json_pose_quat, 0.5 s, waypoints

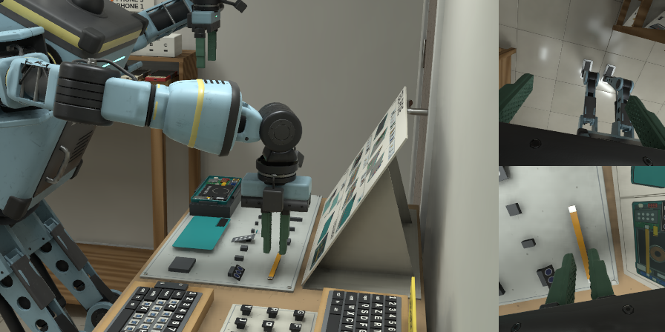R 599 -423 898, 0 0 -100, 100 -1 0, 16. L 329 231 1105, 0 0 -100, 0 -100 0, 110. Base. Camera 757 -1616 1405, -16 94 -29, 98 17 1
{"right": {"position": [0.599, -0.423, 0.898], "rotation": [0.000, 0.712, 0.702, 0.001], "gripper": 0.016}, "left": {"position": [0.329, 0.231, 1.105], "rotation": [0.000, -1.000, 0.000, 0.000], "gripper": 0.110}, "base": [0.000, 0.000, 0.000]}

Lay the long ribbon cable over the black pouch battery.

{"right": {"position": [0.600, -0.423, 0.873], "rotation": [-0.001, 0.712, 0.702, 0.000]}}
